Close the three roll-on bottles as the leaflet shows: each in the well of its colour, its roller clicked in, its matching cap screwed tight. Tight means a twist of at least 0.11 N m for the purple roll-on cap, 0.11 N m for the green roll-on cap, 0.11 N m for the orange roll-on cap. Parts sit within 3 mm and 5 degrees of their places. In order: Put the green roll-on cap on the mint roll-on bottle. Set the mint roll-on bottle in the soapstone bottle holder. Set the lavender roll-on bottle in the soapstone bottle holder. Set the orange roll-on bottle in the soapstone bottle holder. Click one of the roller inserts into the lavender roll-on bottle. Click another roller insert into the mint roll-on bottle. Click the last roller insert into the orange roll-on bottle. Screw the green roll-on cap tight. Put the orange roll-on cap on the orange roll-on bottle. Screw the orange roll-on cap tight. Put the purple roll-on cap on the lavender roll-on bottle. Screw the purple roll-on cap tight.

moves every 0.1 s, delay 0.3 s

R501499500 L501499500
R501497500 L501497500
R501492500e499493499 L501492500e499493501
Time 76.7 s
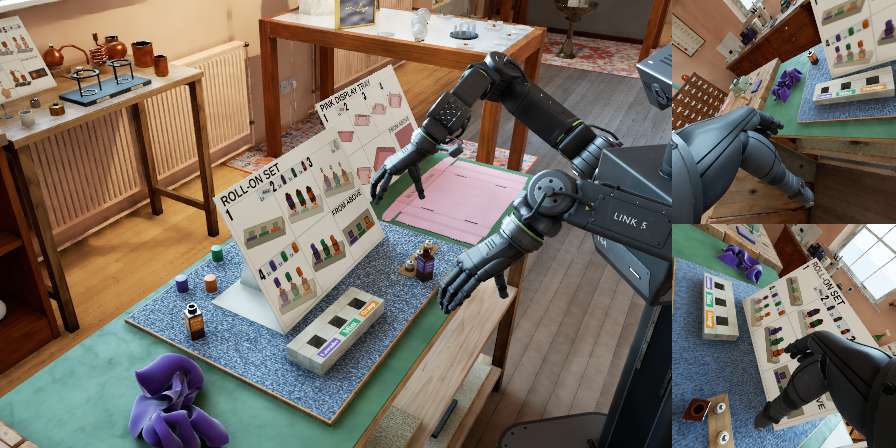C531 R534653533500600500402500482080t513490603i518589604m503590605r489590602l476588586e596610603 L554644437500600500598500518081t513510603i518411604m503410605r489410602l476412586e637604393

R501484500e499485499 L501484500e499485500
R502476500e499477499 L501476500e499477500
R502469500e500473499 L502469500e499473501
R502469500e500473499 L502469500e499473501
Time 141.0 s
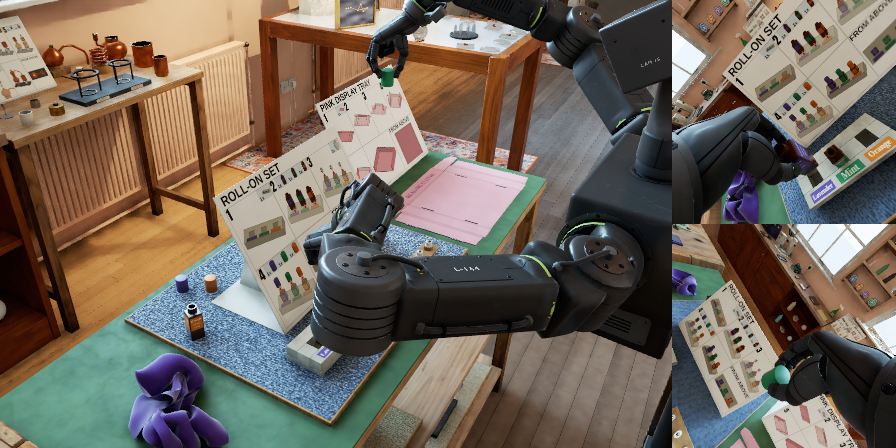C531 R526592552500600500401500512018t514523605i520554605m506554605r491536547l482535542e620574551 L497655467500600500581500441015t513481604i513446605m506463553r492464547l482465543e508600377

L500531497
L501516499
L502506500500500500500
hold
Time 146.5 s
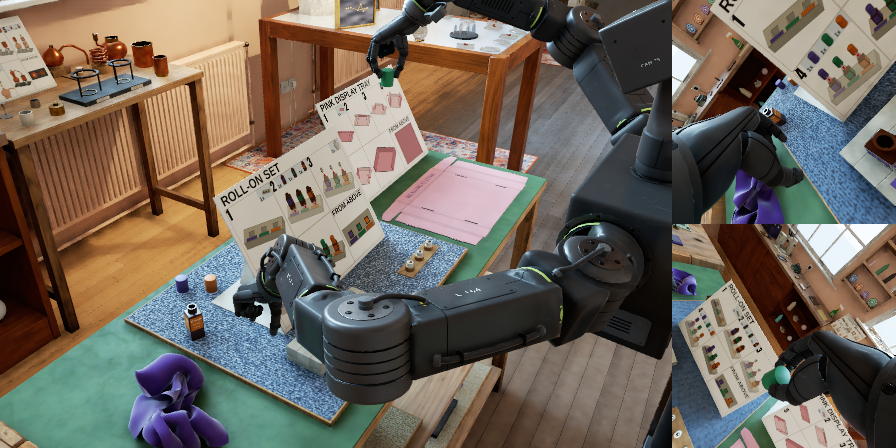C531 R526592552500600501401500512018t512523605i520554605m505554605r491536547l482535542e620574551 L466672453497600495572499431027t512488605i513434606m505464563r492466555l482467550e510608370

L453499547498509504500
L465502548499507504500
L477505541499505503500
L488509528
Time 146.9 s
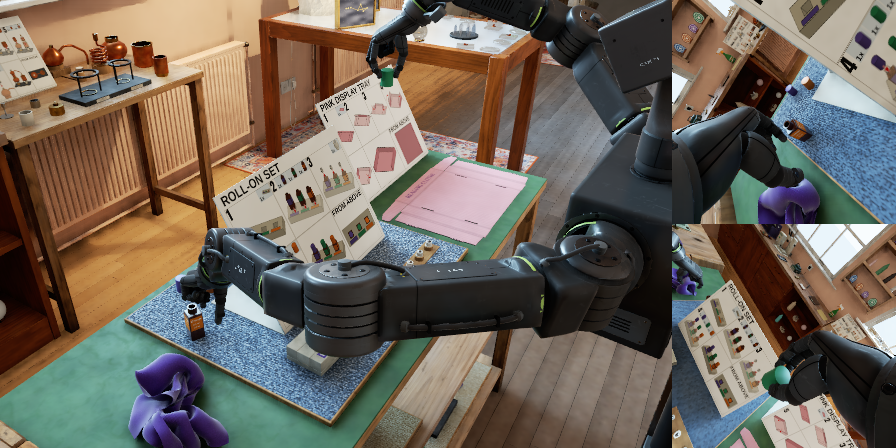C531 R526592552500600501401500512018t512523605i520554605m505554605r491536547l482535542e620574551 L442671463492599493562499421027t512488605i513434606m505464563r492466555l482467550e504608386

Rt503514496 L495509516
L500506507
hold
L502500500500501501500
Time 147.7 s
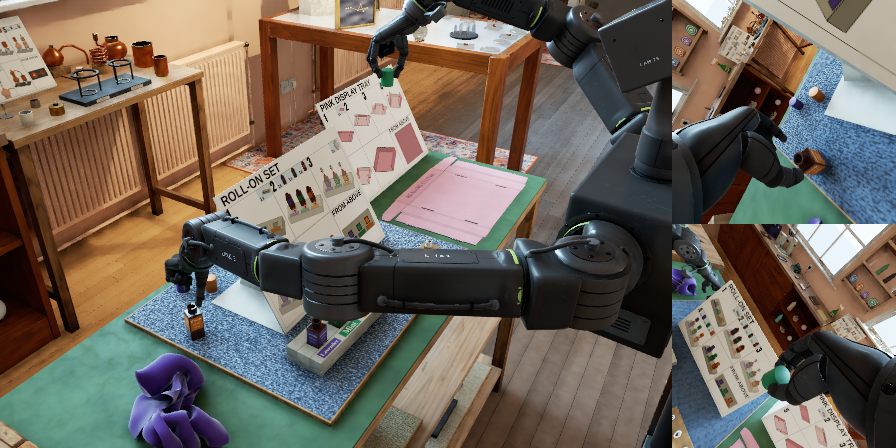C531 R526592552500600501401500512018t514523605i520554605m505553605r491536547l482535542e620574551 L433674476489599492557500418027t512488605i513433606m505464563r492466555l482467550e502615409

L503511500500502500500
L502518499
L500522498
L499522498
L499520498t500497500i500503500
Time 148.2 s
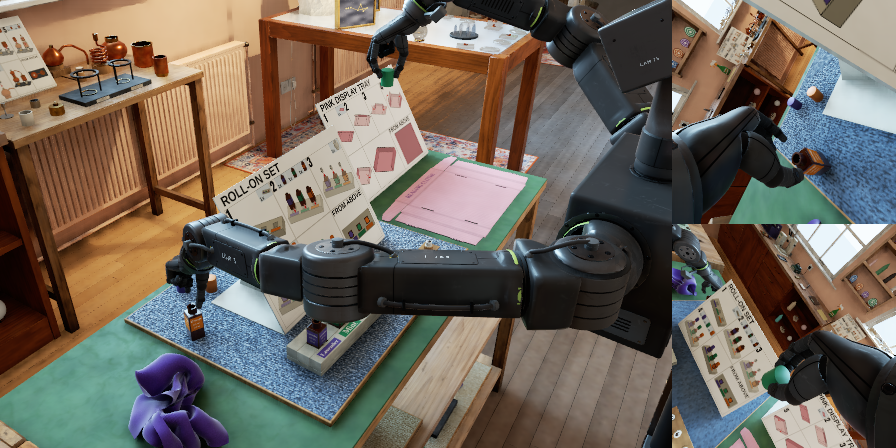C531 R526592552500600500401500512018t514523605i520554605m505553605r491536547l482535542e620574551 L433676477489599492556500417027t512488605i513433606m505464563r492466555l482467550e502616409

Rt500514496 L500514498t500495500i500505500
L501509498t500495500i500506500
L502505499t500495500i500507500
L502502499t500495500i499507500e501500505
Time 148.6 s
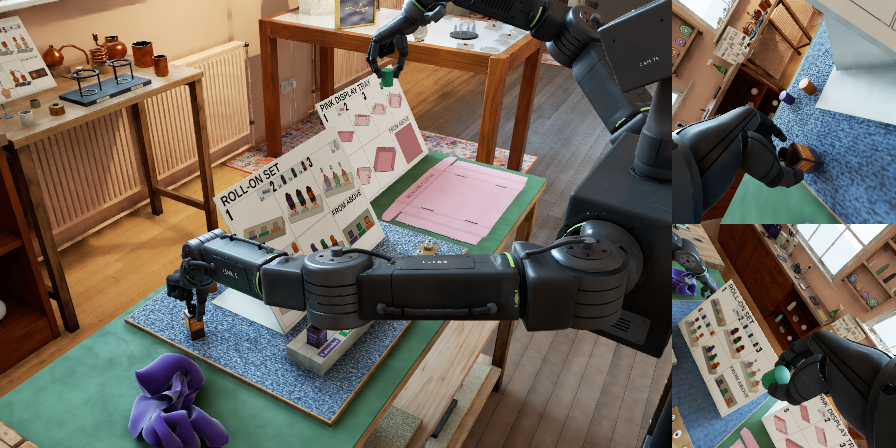C531 R526592552500600501401500512018t514523605i520554605m505553605r491536547l482535542e620574551 L433684476489599492555500416027t512488605i513434606m505464563r492466555l482467550e503621411

Li500507500
Lt500495500i500507500
L501502499500500500500t500498499i500504499
Lt501493498i501509497m500499500
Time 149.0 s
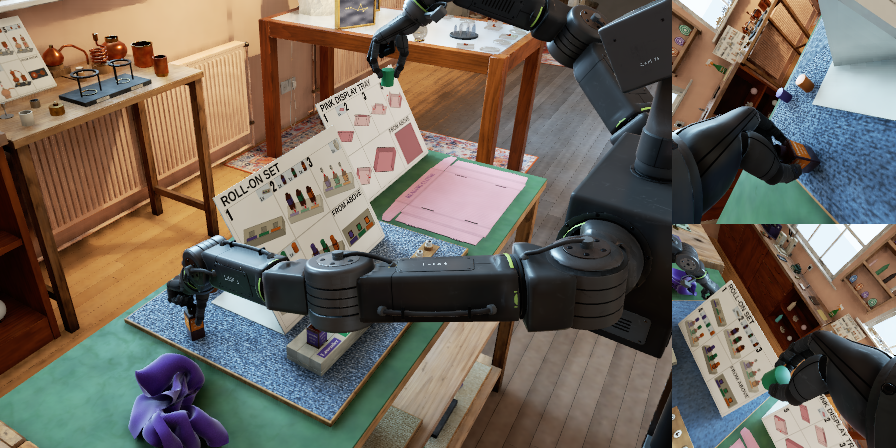C531 R526592552500600501401500512018t512523605i520554605m505554605r491536547l482535542e620574551 L433686476488599492555500416017t513482605i513441606m505464562r492466555l482467550e503622412

Lt501487496i502514495m500500498r500500497l500500498
Lt501483496i502516495m500500497l501500498
Lt501484496
L502499498m500500497r500500498l501499498
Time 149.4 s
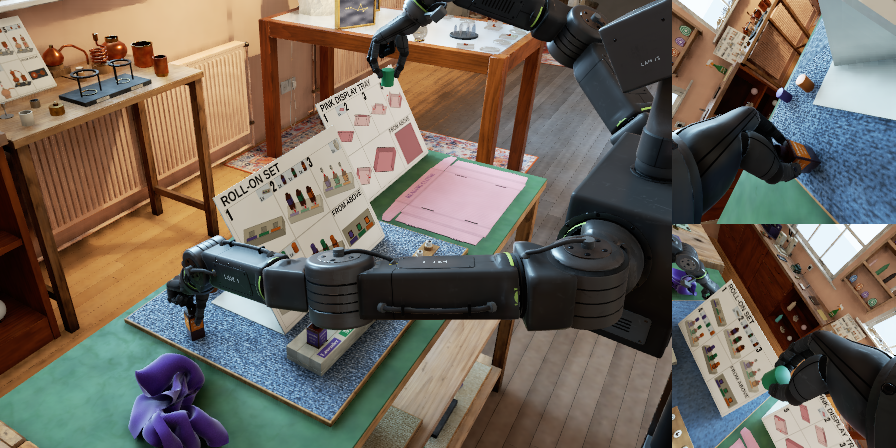C531 R526592552500600500401500512018t512523605i520554605m505554605r491536547l482535542e620574551 L432686476488599492555500416015t513481605i513444606m505464561r492466555l482467550e503622412

L502493498r500500498l500500498
L503485498m500500497r500500498
L508469496500503500500t501489498i502511497r500500498l500500498
L515456492500506500500t500493499i501507498m500500498r499500498
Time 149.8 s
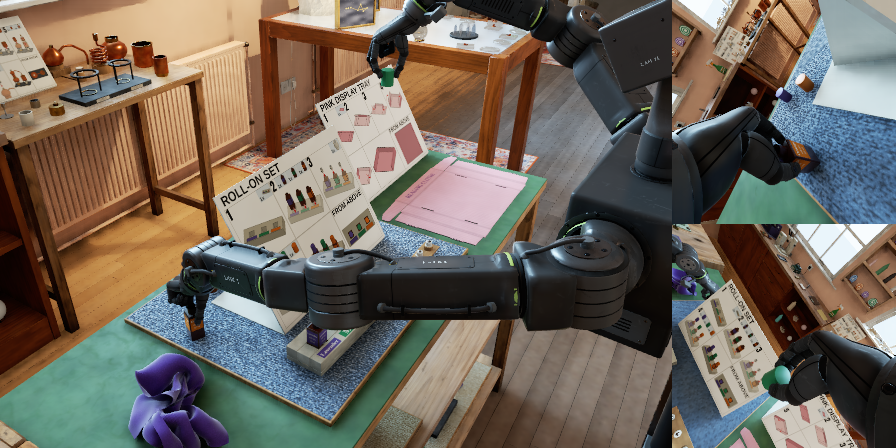C531 R526592552500600500401500512018t512523605i520554605m505554605r491536547l482535542e620574551 L432686476488599492555500416014t513480604i512445605m505464557r492466552l483466547e503622412

Rt503514496i498492498m501495498 L528445486500512500500t500492499i501508498m500499498l500499498
L540442480500517500500t500490498i501509497r500499498e501468449
L551443478500521500500t501488497i502511497e506472444
L557447479500524499500t501487497i502512497r500499499l500499499e509478449
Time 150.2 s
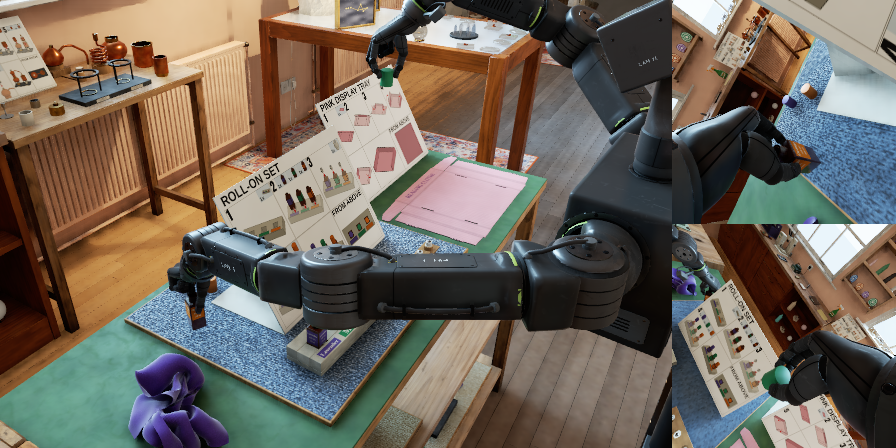C531 R526592552501600500401500512018t512523605i520554605m505554605r491536547l482535542e620574551 L435676475488599493551500414014t513481604i513445605m505463555r492466549l482466545e502617407

Rt500514496m500496499 L562453484500527499500t501485496i502514496m500500499r500499499e510487457
L566459489500530498500t501484496i502516495e510489466
L570469496500531498500
L573478503499532498500t502485496
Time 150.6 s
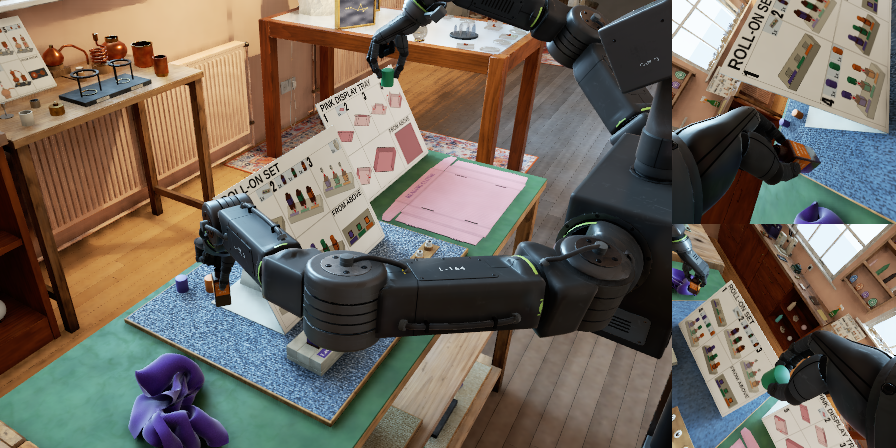C531 R526592552500600500401500512018t514523605i519555605m506554605r491536547l482535542e620574551 L452657468485599496528501404014t512480604i513445606m505463554r492465548l482465543e504606387

L574489512499532499500
L573500519500532499500
L569514528500530499500
L564526534500527499500e490506530
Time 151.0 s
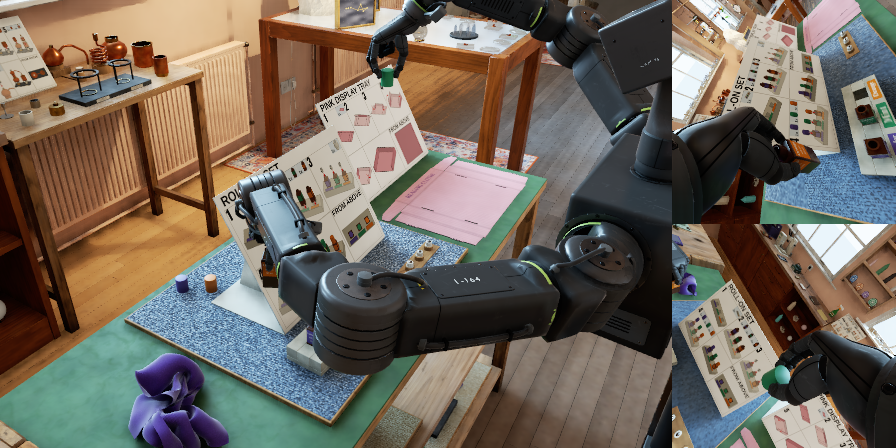C531 R526592552501600500401500512018t513523605i519555605m506554605r491536547l482535542e620574551 L476647467485599501492500400014t512480604i512445606m505463553r492464547l482465543e508603376

L556538539500522499500e488510541
L548547539500518499500e489515545
L537552533500514499500e492518540
Re498502499 L527552525500510499500
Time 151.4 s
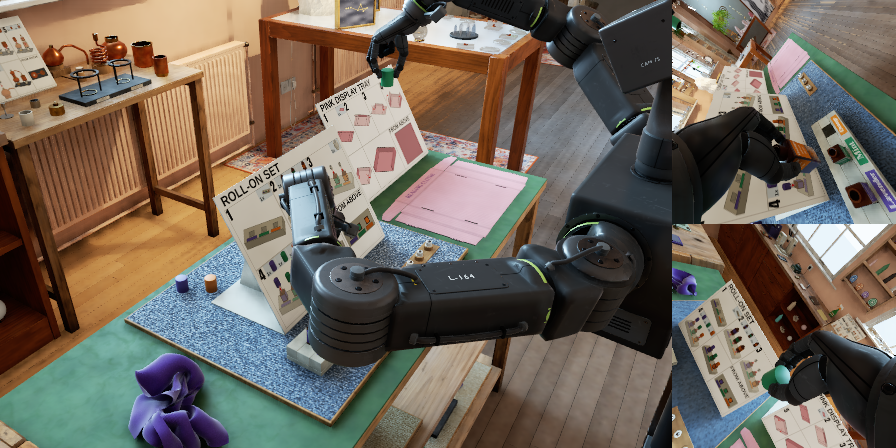C531 R526592552501600501401500512018t513523605i519555605m506554605r491536547l482535542e620574551 L499652478486599506458500409014t513480604i512445606m505463553r492464547l482465543e506605380

L516541515
L508528508
L504516502
hold
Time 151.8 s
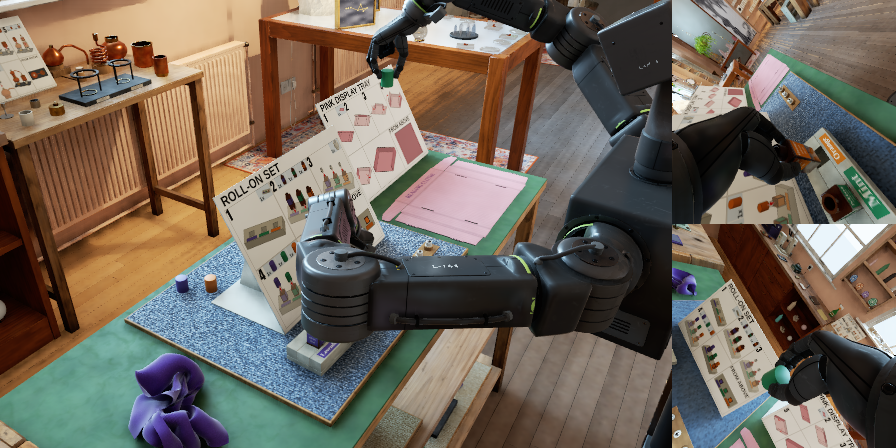C531 R526592552500600500401500512018t513523605i519555605m506554605r491536547l482535542e620575550 L511670489489599507444499417014t513480604i512445606m505463553r492464547l482465543e503610394

hold
hold
L501500500
L501502500501501500500
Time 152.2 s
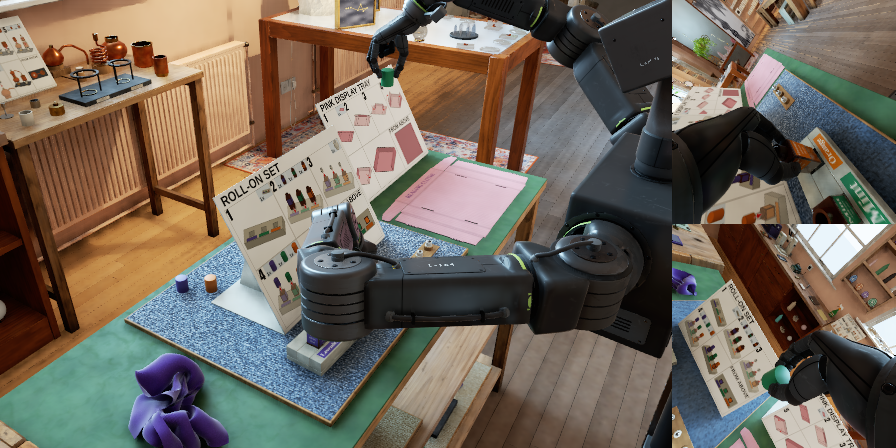C531 R526592552500600501401500512018t513523605i519555605m506554605r491536547l482535542e620574551 L512676490489599508443500418014t513480604i512445606m505463553r492464547l482465543e502613397

L502504499501502501500
L501505499
L501505499
Rt502514496 L501505500
L501505500
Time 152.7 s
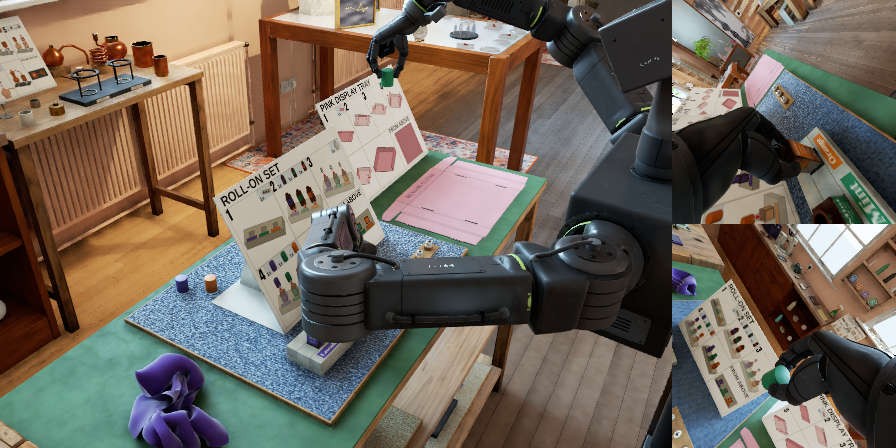C531 R526592552500600500401500512018t513523605i519555605m506554605r491536547l482535542e620574551 L512676491489599508443500418014t513480604i512445606m505463553r492464547l482465543e502613397

Rm499495497 L501506499t500485496
L501506499
L501505499
L501505499
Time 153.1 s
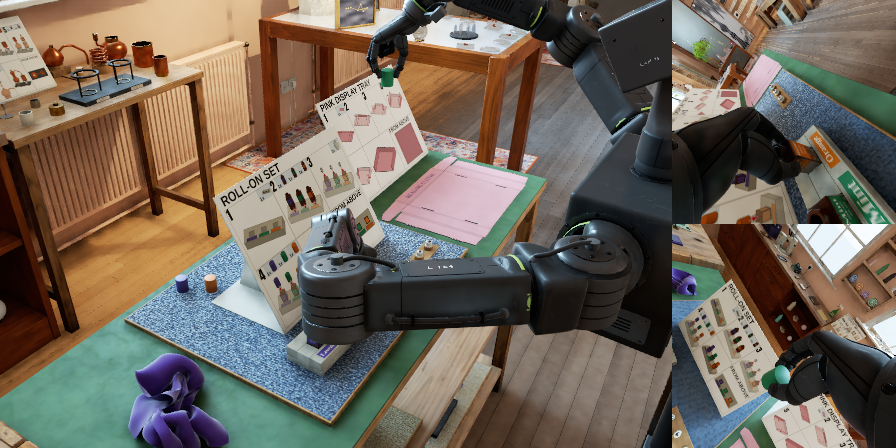C531 R526592552500600500401500512018t513523605i519555605m506554605r491536547l482535542e620574551 L512679491488599509442500419014t513480604i512445606m505463553r492464547l482465543e502614398

L502505499
L502506499
L501506500
L501505500
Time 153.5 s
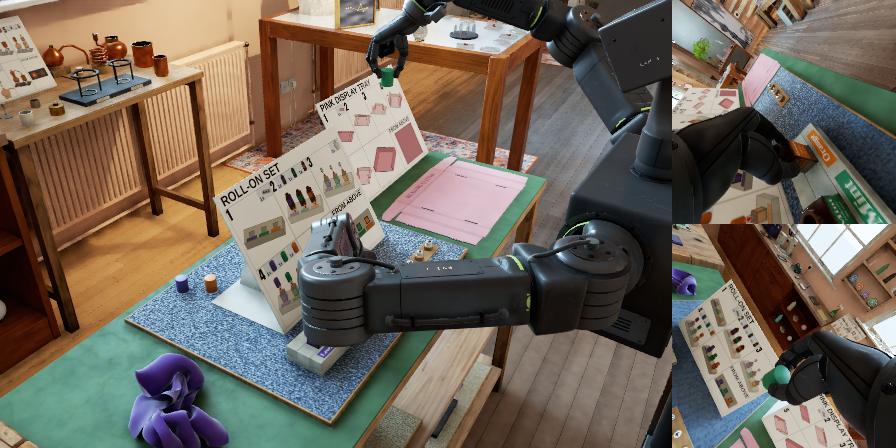C531 R526592552500600500401500512018t513523605i519555605m505554604r491536547l482535542e620574551 L512681490488599509442500418014t512480604i512445606m505463553r492464547l482465543e502616398

L501503500
hold
hold
Lt500492499i501508498
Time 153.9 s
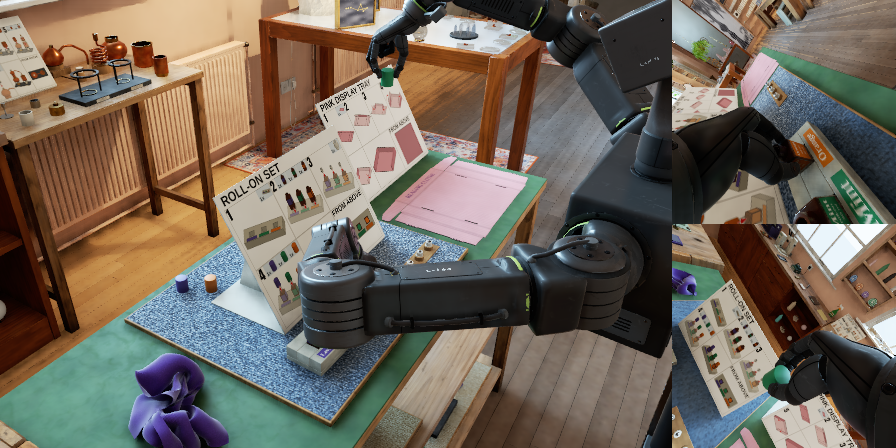C531 R526592552500600500401500512018t513523605i519555605m505554604r491536547l482535542e620574551 L512683491488599509442500418014t512480604i512445606m505463553r492464547l482465543e502617398

Lt500499500i500500501
Lt500501500i500499500
Rt500514496m500495499 Lt500501500i500498500
Lt500502500i500498499
Lt500502500
Li500498500
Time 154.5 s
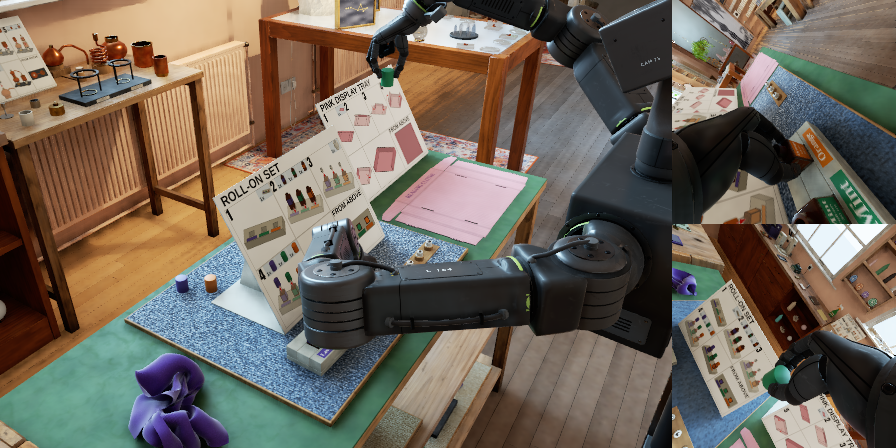C531 R526592552500600500401500512018t513523605i519555605m505554604r491536547l482535542e620574551 L512683490488599509442500418016t512482604i512443606m505463553r492464547l482465543e502617399

Li500497500m500500502r500500501l500501501
L501496499t500504500i500493500m500500505r500502503l500500502
L501490499i500493500r500501505l500502504
L502480501500499500500m500500505r500501503l500501503
L504470504500497499500i500498500m500500505r500500502
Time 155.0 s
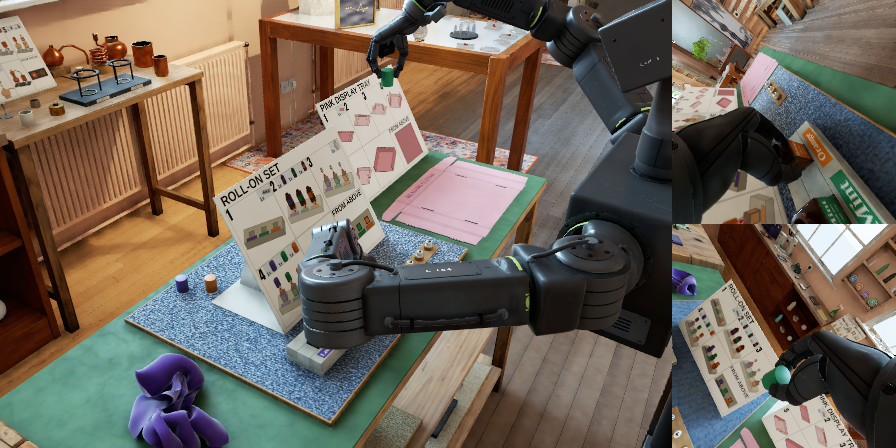C531 R526592552500600500401500512018t512523605i519555605m505554605r491536547l482535542e620574551 L512684491488599509442500418020t512484604i512441605m505463553r492464547l482465543e502617399

L510465511500490498500r500500502l501501502
L518467521499481498500l501501502
L527475532498473497500m500500501l501501502
L533483541498467496500r500500502
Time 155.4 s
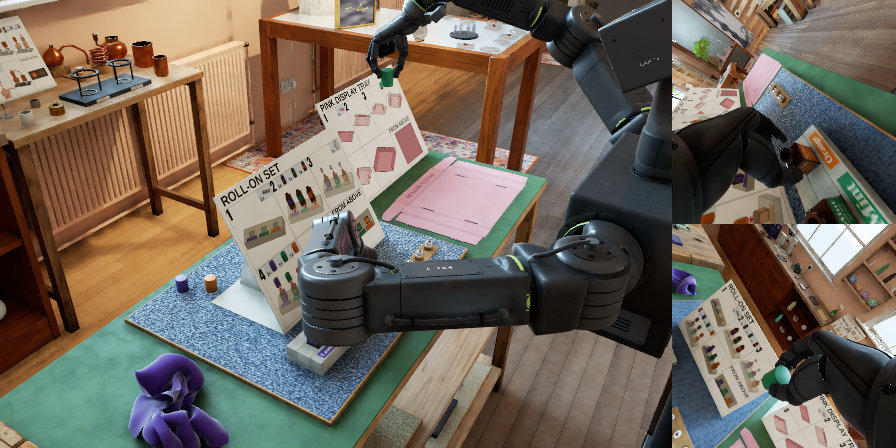C531 R526592552500600500401500512018t512523605i519555605m505554605r491536547l482535542e620574551 L512678491488599509443500418026t512487604i512434605m505463559r492466551l481467547e502615398

L537493546498463495500t500495500i500506500r500500502l500500501
L539501549500461495500m500500501e511495563
L539510550501462495500
L539518550502464495500t501497500i501504500
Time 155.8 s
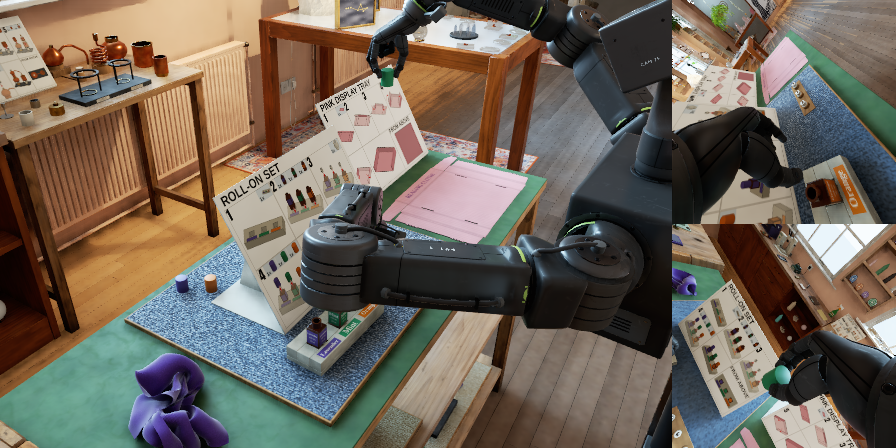C531 R526592552500600501401500512018t512523605i519555605m505554605r491536547l482535542e620574551 L520669501490599503469500405027t512488604i512434605m505463562r492466553l482468549e502606407

L537526545502468496500t501492499i501508499m500500499r500500499l500499499
L533531539502473497500t500499500i500502500m500501500r500500501l500500501
Rt502513496 L525532528502481498500i499498500e523526541
L516527517502489499500m500500501l500500501e516519525
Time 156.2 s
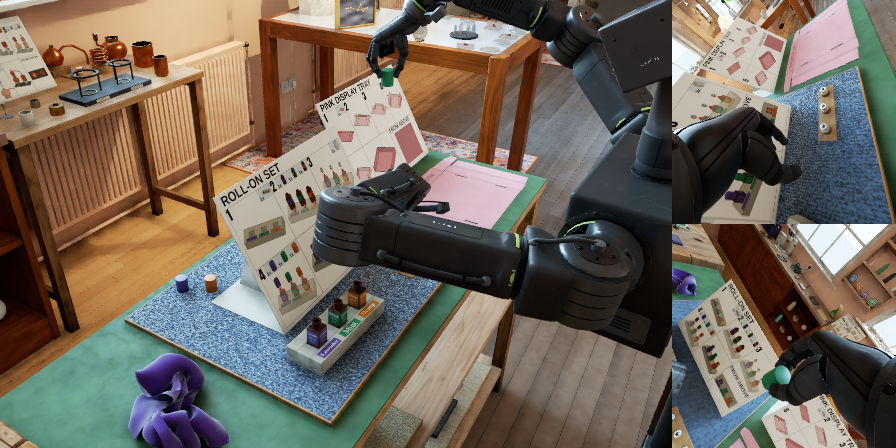C531 R526592552500600500401500512018t512523605i519555605m505554605r491536547l482535542e620574551 L533671518496600499514499401019t512483604i513440606m505463562r492466555l482468550e507607429

L507518507501495500500t500501500e508513511
L502509501i500499500
hold
hold
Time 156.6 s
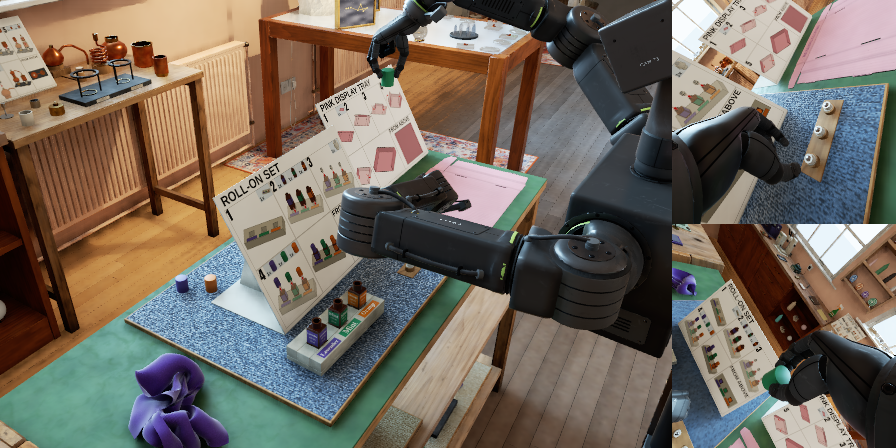C531 R527592552500600500401500512018t512523604i519555605m505554605r491536547l482535542e620574550 L542682530500600500539500408016t512481604i513441605m505464562r492466556l482467550e515616445

hold
hold
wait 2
L500500497
hold
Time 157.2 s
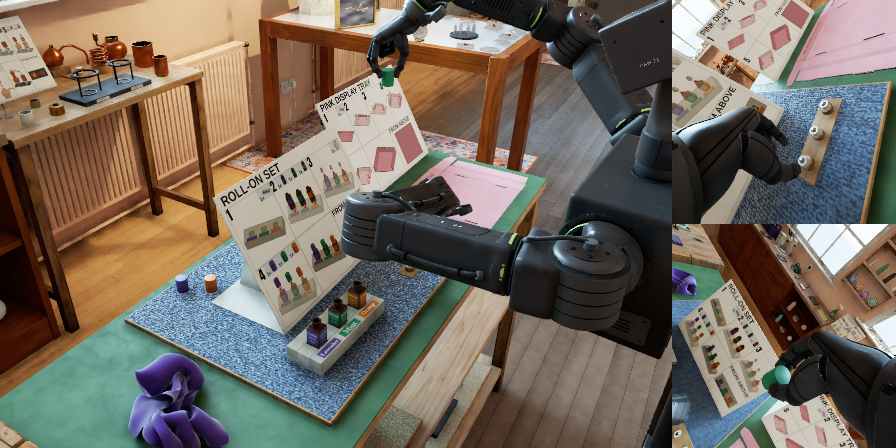C531 R527592552500600500401500512018t513523604i519555605m505554605r491536547l482535542e620574550 L543684531499600500540500408017t512481604i513440605m505463563r492466556l482467550e515618446

hold
hold
L500503499
L499508500
L500514500500500499500
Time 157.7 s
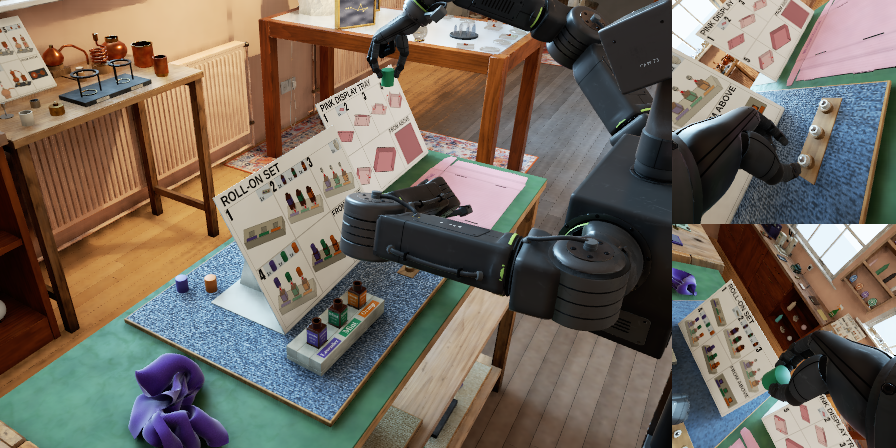C531 R526592552500600500401500512018t513523604i519555605m505554605r491536547l482535542e620574550 L542684531499600500540500408017t512481604i513440605m505463563r492466556l482467550e515618446

L500517499
L501516498
L500514498t500498500i500503500
L501511498t500495500i500506500
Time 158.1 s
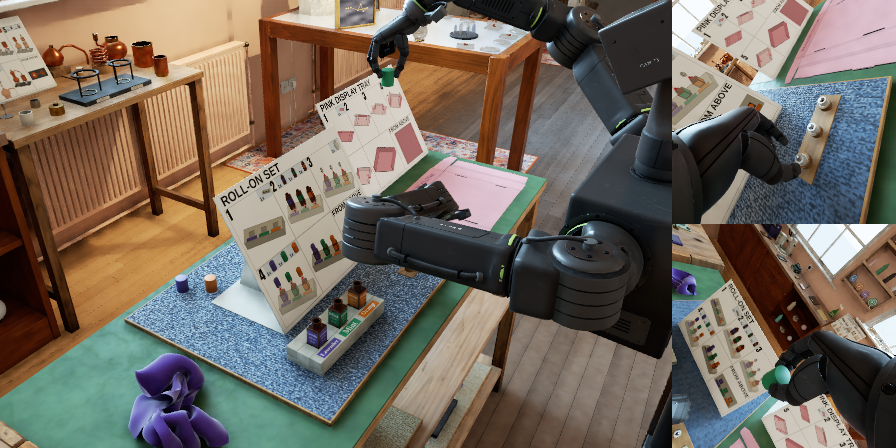C531 R526592552500600500401500512018t513523604i519555605m505554605r491536547l482535542e620574550 L542688531500600500540500408017t512481604i513440605m505463563r492466556l482467550e516620446

L500507499
L500504499t500496500i500506500
Lt500496500i500506500
Li500506500
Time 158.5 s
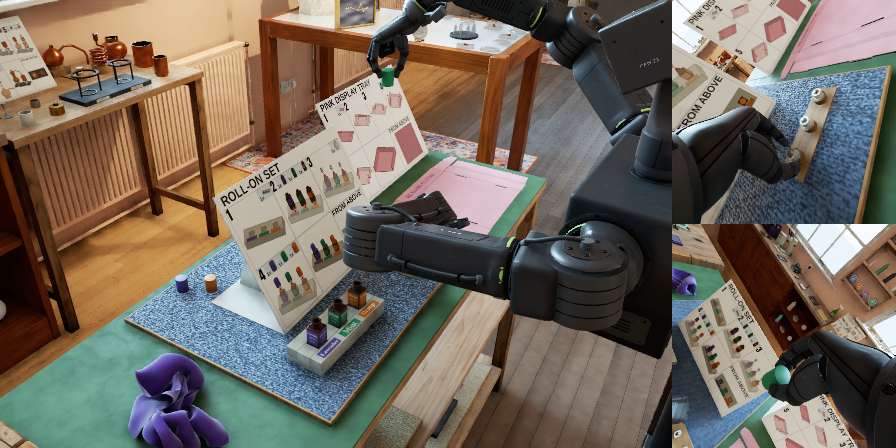C531 R526592552500600500401500512018t513523604i519555605m505554605r491536547l482535542e620574550 L542693531500600500540500408013t512478604i513443606m505463563r492466556l482467550e516624446

Lt500497500i501506500
Lt500499500i500503499
Lt501491497i502510496m500500498r500500499l500500499
Lt502482494i503517493m500500497r500500497l501500498
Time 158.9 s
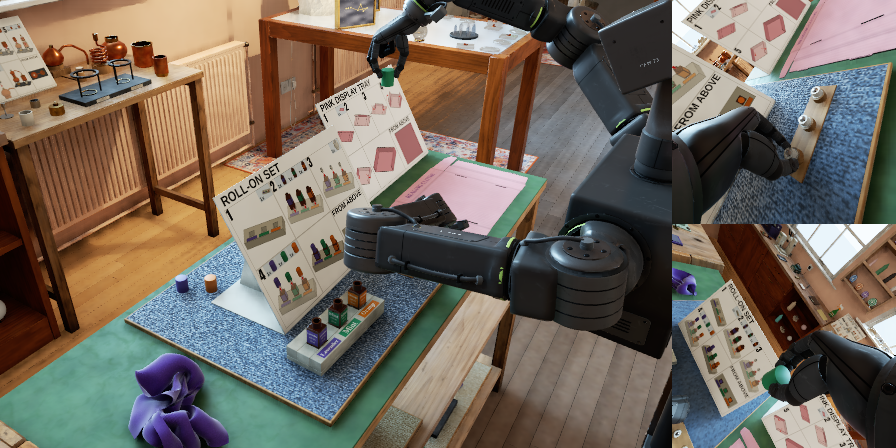C531 R526592552500600500401500512018t513523604i519555605m505554605r491536547l482535542e620574550 L542693531500600500540500408006t513475604i513449606m505463563r492466556l482467550e516625446

Lt503477491i504521490
Lm500500497l501500498
L501498499m500500497r500500498l500500498
L501493499r500500498
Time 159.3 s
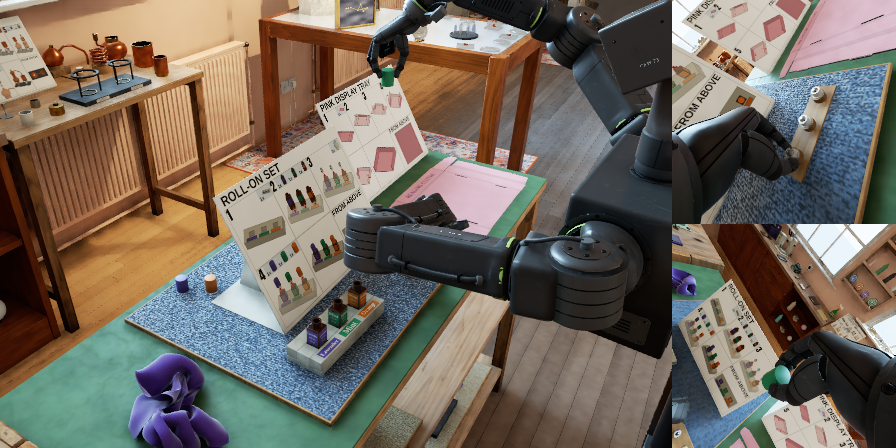C531 R526592552500600500401500512018t513523604i519555605m505554605r491536547l482535542e620574550 L542693531500600500540500408004t513474604i513451605m505463561r492466554l482467549e516625446

L501485499m500500497r500500498l500500498e498489499
L499471497e496480498
L497458494m500500497r499500498l500499498e493474494
L491453486e487469484
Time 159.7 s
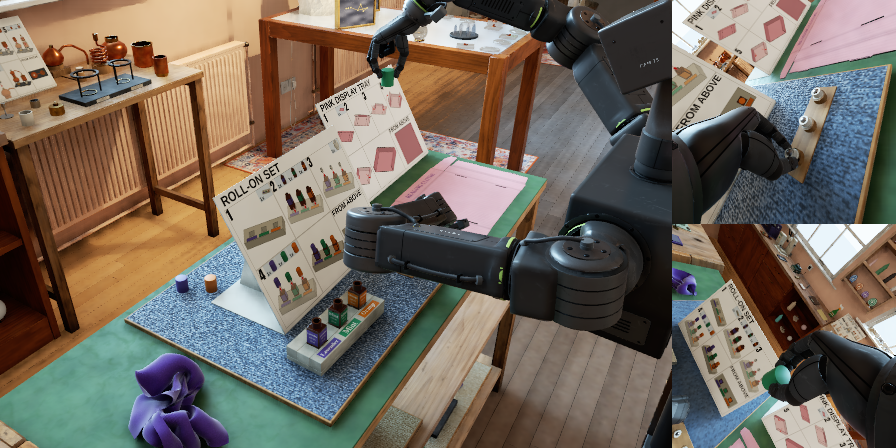C531 R526592552500600500401500512018t513523604i519555605m505554605r491536547l482535542e620574550 L542692531500600500540500408003t513473604i514451605m505463558r492466552l482467547e516624446

L483454476
L472460462500499500500m500499498r500499498l500499498
L464464451
L459471443e477480435
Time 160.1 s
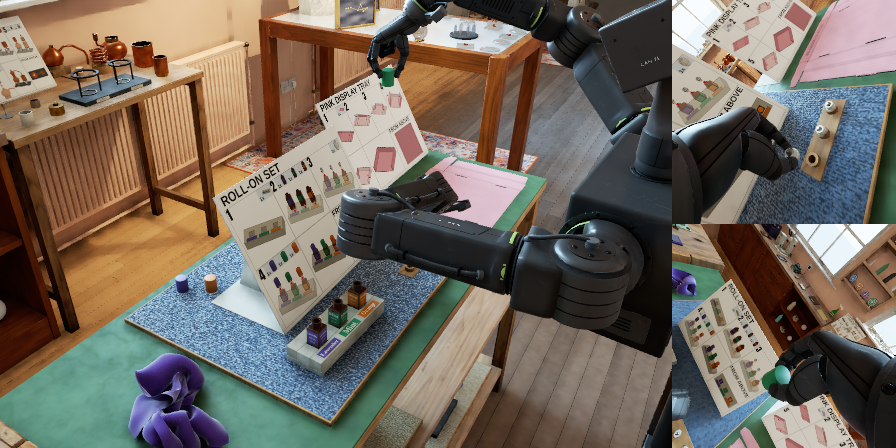C531 R527592552500600500401500512018t513523604i519555605m505554605r491536547l482535542e620574551 L540679528500600500540500408003t513473604i514451605m505463555r491466550l482466545e514616444

L456477439e481483429
L455484437499499500500r500499499e487487427
L454488437
L454493437
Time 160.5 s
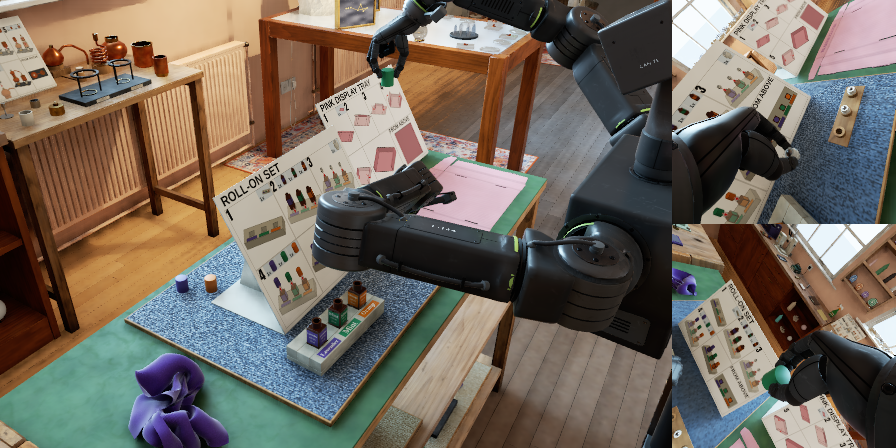C531 R526592552500600500401500512018t513523604i519555605m505554605r491536547l482535542e620574550 L528667512500600501541501409004t513473604i514451605m505462553r492465548l482465543e506608426

L453496437
L453502436499499500500e511504429
L455507438e515507435
L460513444e516509447
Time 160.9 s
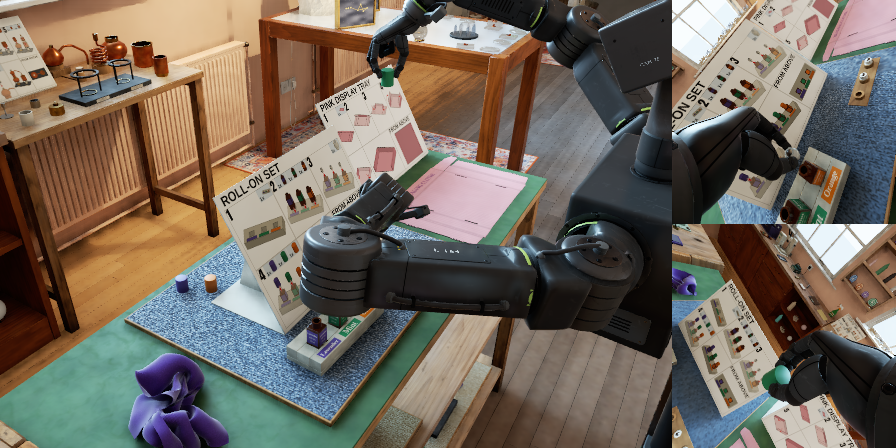C531 R526592552500600500401500512018t513523604i519555605m505554605r491536547l482535542e620574551 L512663490500600501542501409004t513473604i514451605m505462553r492464547l482465543e503604399

L467517453
L477518468
L487517482
L495510492
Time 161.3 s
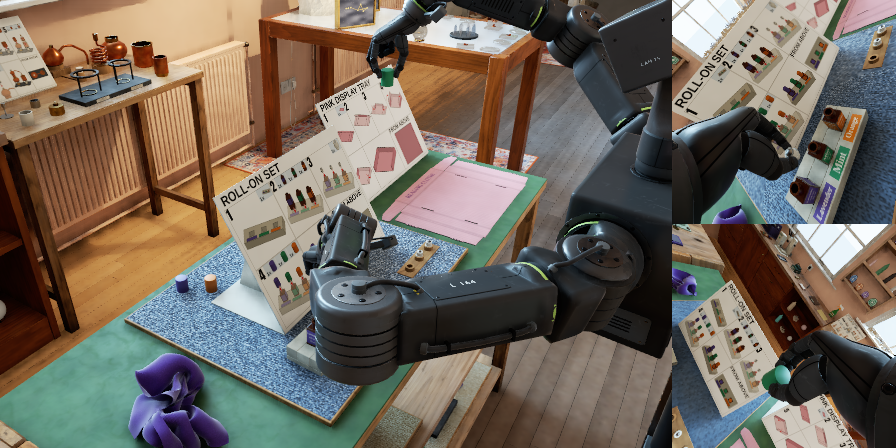C531 R526592552500600501401500512018t513523604i519555605m505554605r491536547l482535542e620574551 L497666469500600501542500409004t513473604i514451605m505462553r492464547l482465543e508607375

L499505497
hold
hold
hold
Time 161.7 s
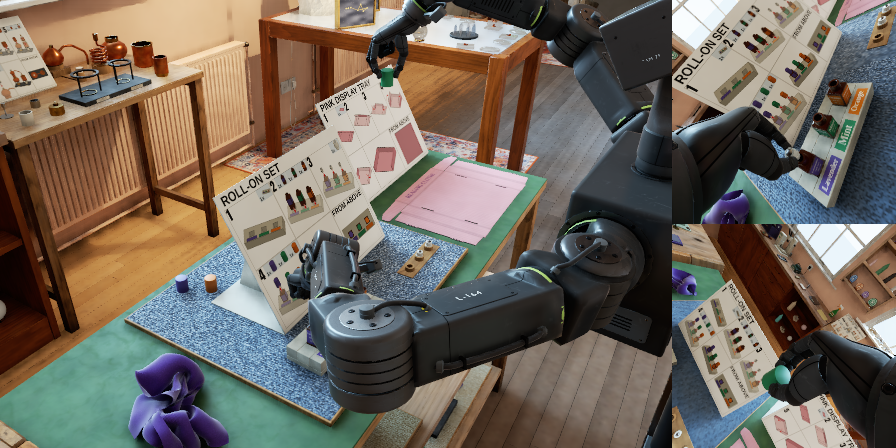C531 R526592552501600500401500512018t513523604i519555605m505554605r491536547l482535542e620573551 L492671462500600500542500409004t513473604i514451605m505462553r492464547l482465543e511609368

hold
hold
L502499501
L502498502
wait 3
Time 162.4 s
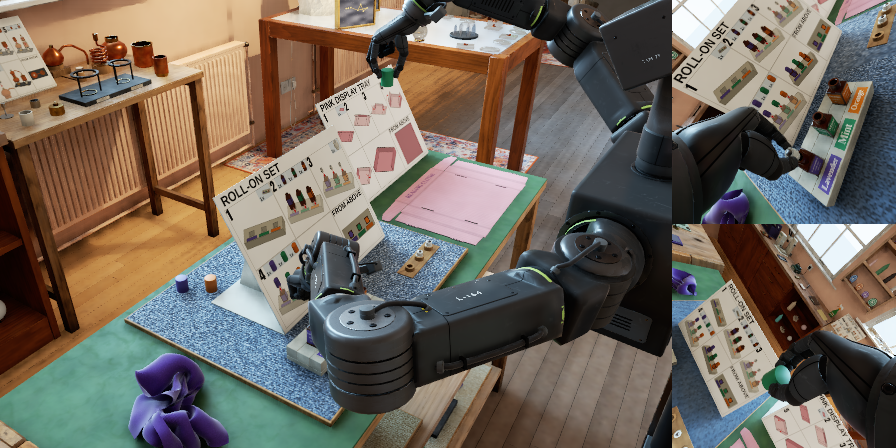C531 R526592552500600501401500512018t513523604i519555605m505554605r491536547l482535542e620573551 L492671462500600500543500410004t513473604i514451605m505462553r492464547l482465543e511610368

L501500499
L501502499
L500504499
L500505499500500499500
L500506500t504479492
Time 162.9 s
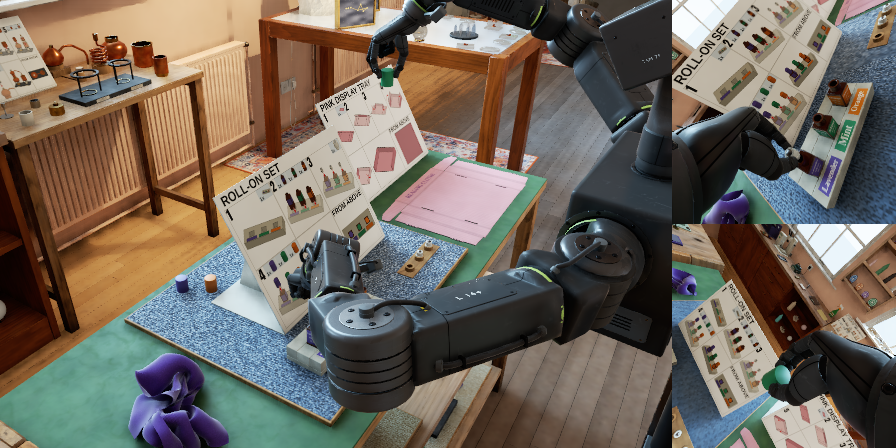C531 R526592552500600501401500512018t513523604i519555605m505554605r491536547l482535542e620573551 L492671462500600500543500409004t513473604i514451605m505462553r492464547l482465543e511610369

L501506500
L501506500
L501506499
L501506499
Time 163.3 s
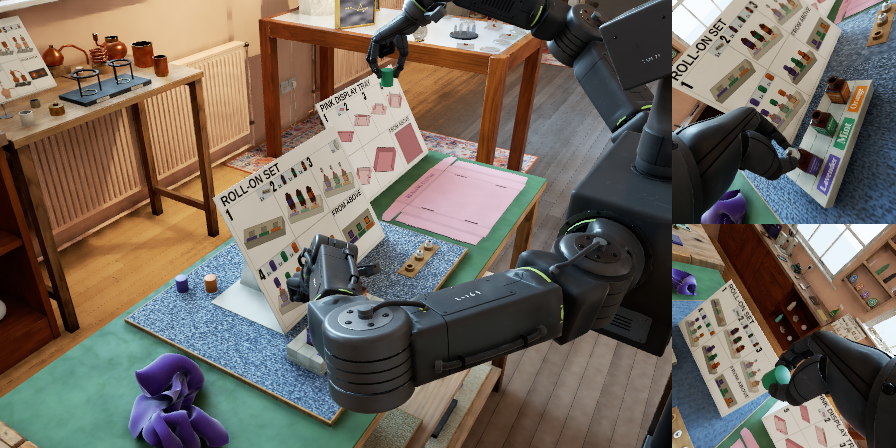C531 R526592552500600501401500512018t513523604i519555605m505554605r491536547l482535542e620573551 L492673462501600500542500409004t513473604i514451605m505462553r492464547l482465543e510610369

hold
hold
L501499500
hold
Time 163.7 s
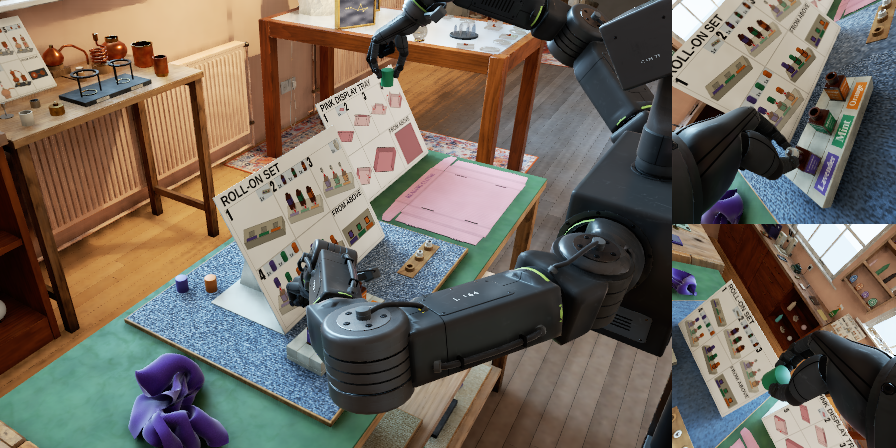C531 R526592552500600501401500512018t513523604i519555605m505554605r491536547l482535542e620573551 L491675462501600500542500409004t514473604i514451605m505462553r492464547l482465543e510611369

hold
hold
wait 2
L502503500
L502505500
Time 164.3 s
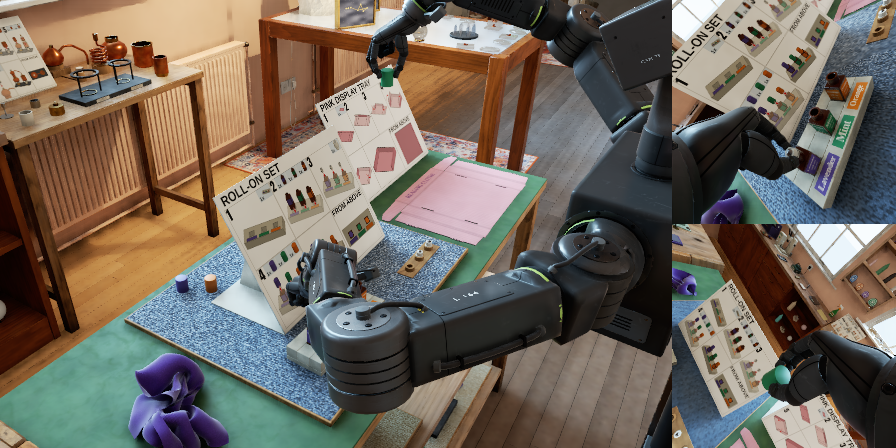C531 R526592552501600500401500512018t513523604i519555605m505554605r491536547l482535542e620573551 L491675462501600500542500409004t514473604i514451605m505462553r492464547l482465543e510611369

L502508500
L502510499
L501511499500499500500
L501511499
Lt502479492i504522490
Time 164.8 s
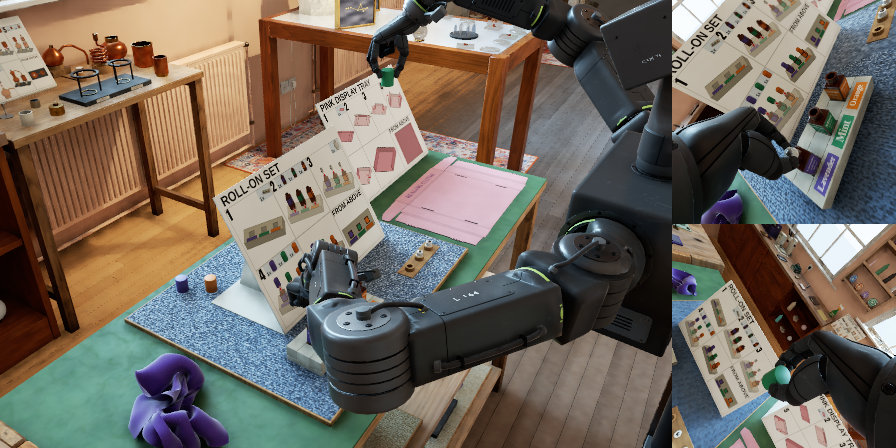C531 R526592552500600501401500512018t513523604i519555605m505554605r491536547l482535542e620573551 L492676462500600500542500409004t514473604i514451605m505462553r492464547l482465543e510611369

hold
L502507499
Rt500513497m500494498 L501503499
L501499499
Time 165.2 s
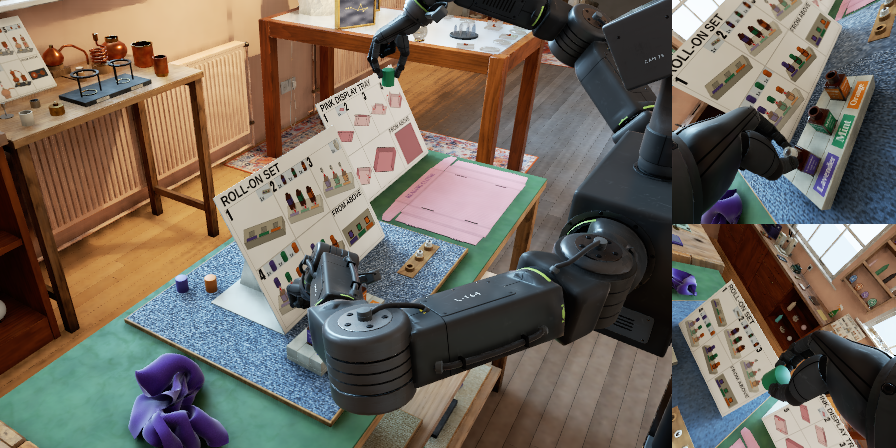C531 R527592552500600501401500512018t513523604i519555605m505554605r491536547l482535542e620573551 L491676463500600501543501410004t513473604i513451605m505462553r492464547l482465543e510612370

L501496499
L502496499
hold
L502498499
L502500499
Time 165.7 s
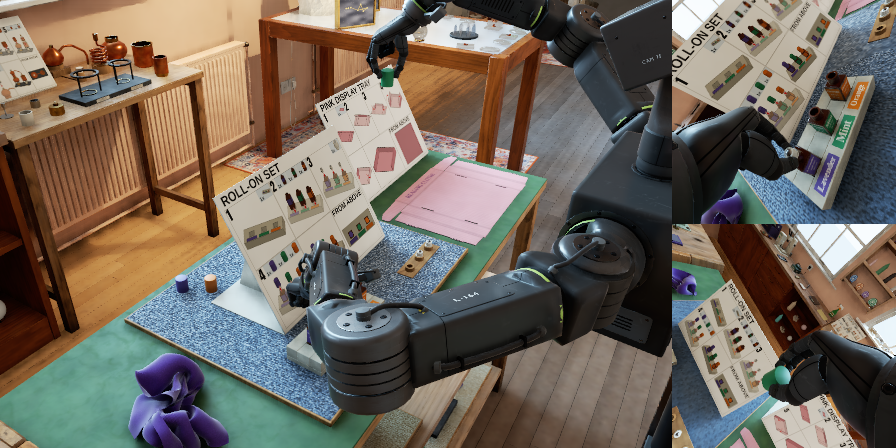C531 R526592552501600500401500512018t512523605i519554605m505554605r491536547l482535542e620573551 L491676463500600500543500410004t513474604i513452605m505462553r492464547l482465543e510611369

Rt502514496i500493498m500495498
L501501500
hold
hold
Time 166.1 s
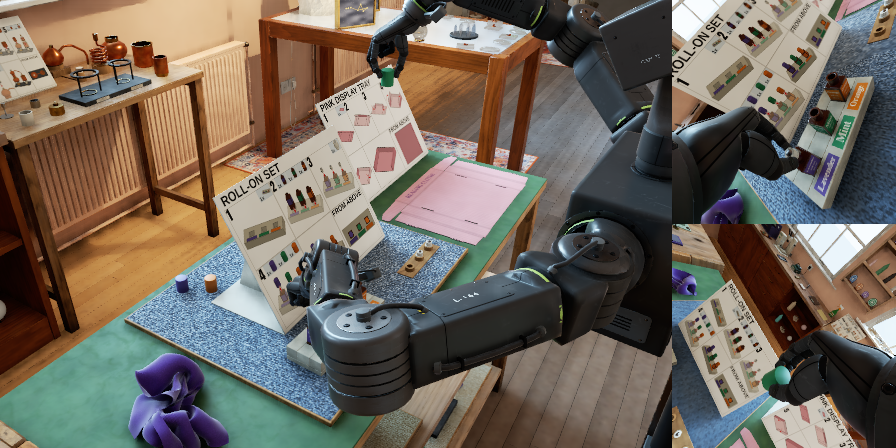C531 R526592552500600501401500512018t512523605i519554605m505554605r491536547l482535542e620573551 L492675462500600500543500410004t513474604i513452605m505462553r492464547l482465543e510611369

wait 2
Lt501484494i503516493
Lt500494498i501506498
Lt500501500i500499500
Rt503513497 Lt500501500i500499500
Lt500502500i499498500
Lt500502500i499498500
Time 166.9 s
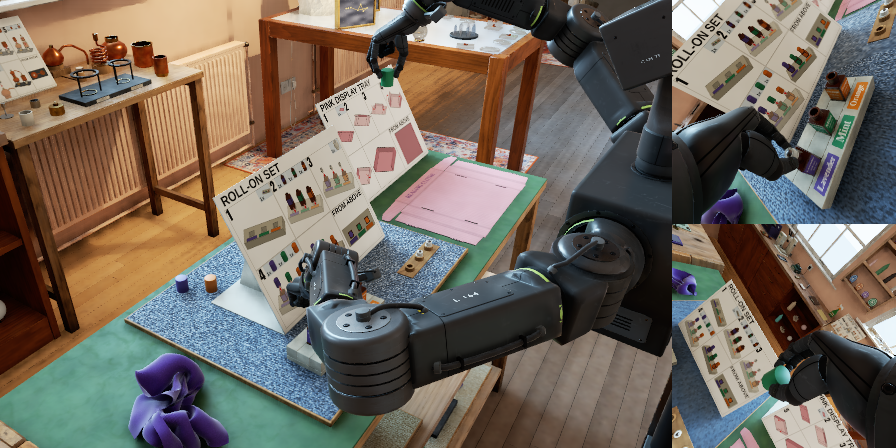C531 R526592552500600501401500512018t512523605i521554605m505554605r491536547l482535542e620573551 L492676462500600500543500410005t513474604i514452605m505462553r492464547l482465543e510611369

Li500498500
hold
L501498500t500501500i500496500m500500502r500500501l500500501
L501493500t500503500i499494500m500502503l500501503
